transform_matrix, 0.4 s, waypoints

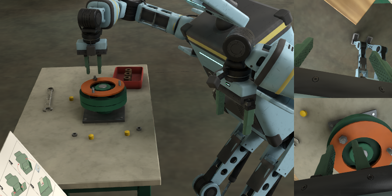R 510 -308 161, 0 0 -100, -91 42 0, 33. L 361 393 250, 0 0 -100, 0 -100 0, 110. Base. Camera 992 1224 817, -38 -82 -44, -90 43 -2
right matrix: -0.416 -0.909 -0.002 0.510 -0.909 0.416 0.000 -0.308 0.001 0.002 -1.000 0.161; gripper: 0.033
left matrix: 1.000 0.000 0.004 0.361 0.000 -1.000 0.000 0.393 0.004 0.000 -1.000 0.250; gripper: 0.110
base: 0.000 0.000 0.000

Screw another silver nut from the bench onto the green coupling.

right matrix: 0.186 -0.982 -0.002 0.566 -0.982 -0.186 -0.001 -0.239 0.000 0.002 -1.000 0.172
left matrix: 1.000 0.000 0.001 0.361 0.000 -1.000 0.000 0.393 0.001 0.000 -1.000 0.250
base: 0.000 0.000 0.001
